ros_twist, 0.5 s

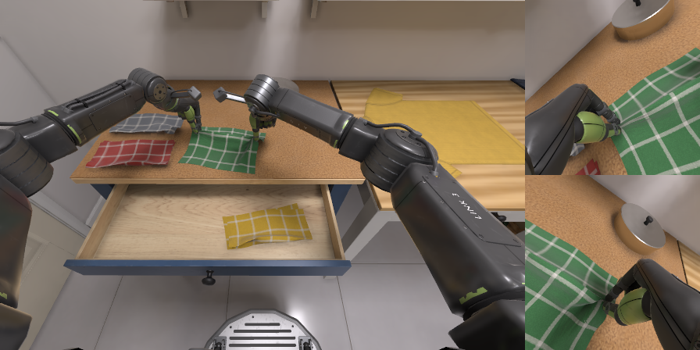R 640 18 854, -3 9 -100, 99 -14 -5, 0, tips 15 38 124, 16 52 126, 7 45 63, -10 43 56, -22 42 51. L 675 214 854, -3 -8 -100, -98 20 2, 0, tips 13 -41 126, 18 -54 126, 6 -45 63, -10 -43 56, -22 -42 51. Base. Head 0 50. Camera 101 1 1306, 64 0 -77, 0 -100 0

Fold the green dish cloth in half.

right_twist: {linear: {x: 0.013, y: -0.004, z: 0.057}, angular: {x: 0.00, y: -0.05, z: 0.17}}
right_gripper: {position: 0.000}
right_thumb: {thumb_x: 0.000, thumb_y: 0.000, thumb_z: 0.000}
right_index: {index_x: 0.000, index_y: 0.000, index_z: 0.000}
right_middle: {middle_x: 0.000, middle_y: 0.000, middle_z: 0.000}
right_ring: {ring_x: 0.000, ring_y: 0.000, ring_z: 0.000}
right_little: {little_x: 0.000, little_y: 0.000, little_z: 0.000}
left_twist: {linear: {x: -0.018, y: -0.001, z: 0.056}, angular: {x: 0.00, y: -0.01, z: 0.02}}
left_gripper: {position: 0.000}
left_thumb: {thumb_x: 0.000, thumb_y: 0.000, thumb_z: 0.000}
left_index: {index_x: 0.000, index_y: 0.000, index_z: 0.000}
left_middle: {middle_x: 0.000, middle_y: 0.000, middle_z: 0.000}
left_ring: {ring_x: 0.000, ring_y: 0.000, ring_z: 0.000}
left_little: {little_x: 0.000, little_y: 0.000, little_z: 0.000}
cmd_vel: {linear: {x: 0.000, y: 0.000}, angular: {z: 0.000}}
head: {pan: 0.00, tilt: 0.00}
